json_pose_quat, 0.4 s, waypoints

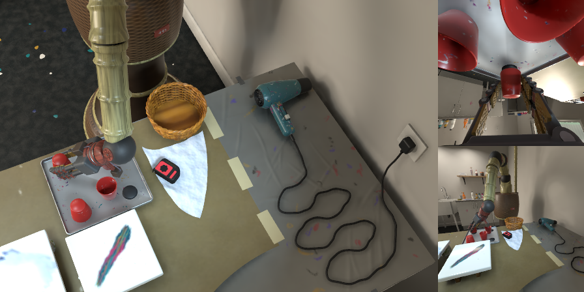R 375 -499 61, -60 -38 -71, 52 -85 1, 49. Base. Camera 1131 -663 1370, -34 36 -87, 66 75 5
{"arm": {"position": [0.375, -0.499, 0.061], "rotation": [0.109, 0.890, 0.249, -0.365], "gripper": 0.049}, "base": [0.000, 0.000, 0.000]}

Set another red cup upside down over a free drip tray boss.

{"arm": {"position": [0.374, -0.499, 0.045], "gripper": 0.043}}
